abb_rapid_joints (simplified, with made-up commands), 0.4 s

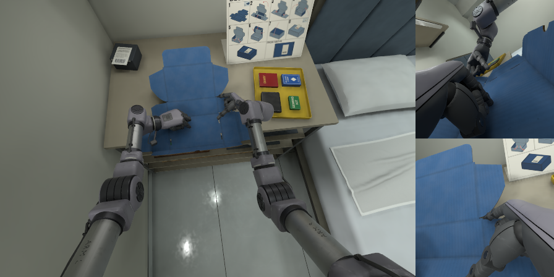R joints 25 -2 71 32 -54 24, 647 -131 843, 8 74 -66, 96 -23 -14, 73, tips 14 -12 123, 26 107 124, 5 44 74, -11 40 66, -27 37 60. L joints 40 -2 37 72 -75 -96, 587 25 812, 7 -56 -83, -17 81 -56, 0, tips 21 -44 80, 20 -47 125, 5 -44 74, -11 -40 66, -27 -37 60. Torso joints 489. Base. Head -9 69. Camera 216 -9 1576, 36 -6 -93, -15 -99 0
T_ROB_R: MoveAbsJ [24.6,-1.8,70.9,32.0,-53.9,24.2], v10, fine, tool0;
T_ROB_R: g_MoveTo 72.7;
T_ROB_R: Set_thumb [14.5,-12.4,122.8];
T_ROB_R: Set_index [26.1,107.2,123.7];
T_ROB_R: Set_middle [5.0,43.6,73.9];
T_ROB_R: Set_ring [-11.3,39.7,66.2];
T_ROB_R: Set_little [-27.0,37.2,59.7];
T_ROB_L: MoveAbsJ [40.4,-1.8,37.1,72.1,-75.4,-96.2], v10, fine, tool0;
T_ROB_L: g_MoveTo 0.0;
T_ROB_L: Set_thumb [20.7,-44.0,80.2];
T_ROB_L: Set_index [20.4,-47.3,124.6];
T_ROB_L: Set_middle [5.0,-43.7,74.1];
T_ROB_L: Set_ring [-11.3,-40.4,66.2];
T_ROB_L: Set_little [-26.9,-37.1,59.9];
Set_torso [488.8];
Set_base [0.0,0.0,0.0];
Set_head [-8.6,68.8];

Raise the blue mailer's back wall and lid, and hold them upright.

T_ROB_R: MoveAbsJ [24.0,-2.2,71.7,31.9,-53.8,23.6], v10, fine, tool0;
T_ROB_R: g_MoveTo 70.9;
T_ROB_R: Set_thumb [14.6,-12.2,122.9];
T_ROB_R: Set_index [26.1,108.2,122.7];
T_ROB_R: Set_ring [-11.0,39.8,66.2];
T_ROB_R: Set_little [-26.5,37.3,59.6];
T_ROB_L: MoveAbsJ [39.5,-1.9,37.5,71.6,-75.0,-96.3], v20, fine, tool0;
T_ROB_L: Set_thumb [20.7,-44.1,80.0];
T_ROB_L: Set_index [20.6,-44.7,123.4];
T_ROB_L: Set_middle [5.0,-43.2,74.7];
T_ROB_L: Set_ring [-11.1,-40.4,66.1];
T_ROB_L: Set_little [-26.9,-36.9,60.2];
Set_base [0.0,0.1,0.0];
Set_head [-8.5,68.8];
